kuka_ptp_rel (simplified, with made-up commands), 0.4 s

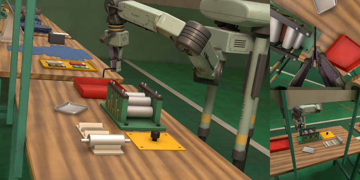R joints -52 113 71 111 52 99 -93, 594 -87 165, -16 -6 -99, 44 -90 -2, 3. Torso joints 618. Base. Camera 1219 1563 474, -39 -90 -22, -92 37 13

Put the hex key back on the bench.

PTP_REL {A1 15.12, A2 -0.19, A3 8.10, A4 -15.54, A5 6.99, A6 -0.14, A7 -19.37}
GRIP(0.0)
